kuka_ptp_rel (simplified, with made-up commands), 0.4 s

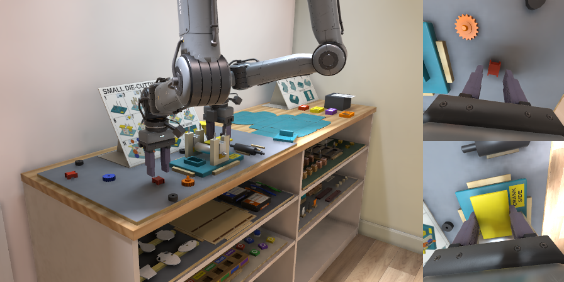R joints -17 11 -16 102 -34 -81 -38, 280 -163 917, 0 -1 -100, -100 1 0, 57. L joints -15 8 -27 96 2 -79 18, 287 115 894, 0 0 -100, 15 99 0, 40. Torso joints 774. Base. Camera -496 834 1307, 60 -74 -30, -78 -63 0

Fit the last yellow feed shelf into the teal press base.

R: PTP_REL {A1 -0.08, A2 -0.10, A3 0.10, A4 0.18, A5 -0.08, A6 -0.17, A7 -0.03}
R: GRIP(68.9)
